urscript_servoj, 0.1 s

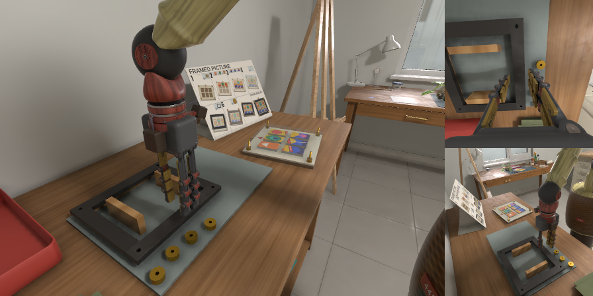R joints 1 25 39 68 0 48 -71, 681 -8 916, -1 0 -100, -94 33 1, 44. Torso joints 249. Base. Camera 490 336 1218, 24 -86 -44, -97 -26 -1
servoj([0.0130, 0.4318, 0.6865, 1.1903, -0.0026, 0.8343, -1.2459])
rq_move(170)
set_torso([0.249])
set_base([0.000, 0.000, 0.0000])

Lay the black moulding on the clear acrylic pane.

servoj([0.0131, 0.4368, 0.6883, 1.1891, -0.0030, 0.8280, -1.2456])
